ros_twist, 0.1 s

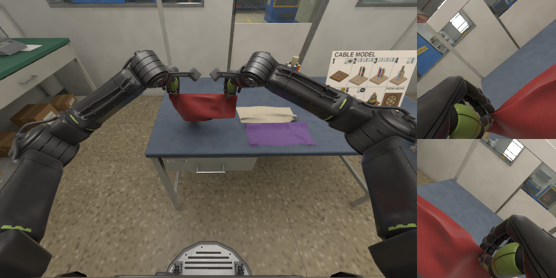R 626 -75 992, 25 9 -97, 96 14 26, 0, tips 16 43 122, 21 58 125, 5 58 124, -12 54 122, -28 54 109. L 616 124 1010, 31 3 -95, -95 2 -31, 0, tips 15 -44 122, 21 -57 125, 4 -57 125, -13 -52 121, -27 -54 109. Base. Head 0 48. Camera 103 0 1320, 67 0 -74, 0 -100 0

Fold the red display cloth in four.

right_twist: {linear: {x: -0.005, y: 0.001, z: -0.019}, angular: {x: 0.36, y: 0.05, z: 0.00}}
right_gripper: {position: 0.000}
right_thumb: {thumb_x: 0.000, thumb_y: 0.000, thumb_z: 0.000}
right_index: {index_x: 0.000, index_y: 0.000, index_z: 0.000}
right_middle: {middle_x: 0.000, middle_y: 0.000, middle_z: 0.000}
right_ring: {ring_x: 0.000, ring_y: 0.000, ring_z: 0.000}
right_little: {little_x: 0.000, little_y: 0.000, little_z: 0.000}
left_twist: {linear: {x: -0.007, y: -0.013, z: 0.061}, angular: {x: 0.11, y: -0.06, z: 0.01}}
left_gripper: {position: 0.000}
left_thumb: {thumb_x: 0.000, thumb_y: 0.000, thumb_z: 0.000}
left_index: {index_x: 0.000, index_y: 0.000, index_z: 0.000}
left_middle: {middle_x: 0.000, middle_y: 0.000, middle_z: 0.000}
left_ring: {ring_x: 0.000, ring_y: 0.000, ring_z: 0.000}
left_little: {little_x: 0.000, little_y: 0.000, little_z: 0.000}
cmd_vel: {linear: {x: 0.000, y: 0.000}, angular: {z: 0.00}}
head: {pan: 0.00, tilt: 0.00}
